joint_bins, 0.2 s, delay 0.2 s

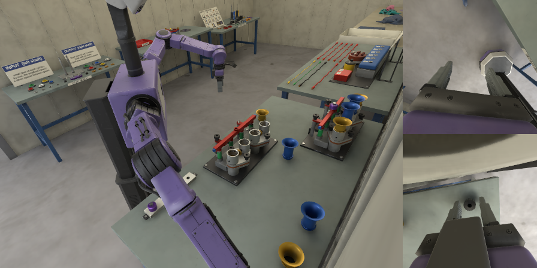R joints 146 71 -34 62 -15 -45 7, 301 -778 28, 11 -13 -99, -77 -64 0, 44. L joints 140 67 30 107 78 88 -13, 467 379 169, 0 0 -100, -27 -96 0, 78. Torso joints 811. Base. Camera 211 -919 781, 6 81 -59, 98 -15 -10

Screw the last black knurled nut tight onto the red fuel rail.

128 128 128 129 127 129 128 119 128 128 128 128 128 128 128 212 128 128 128 128
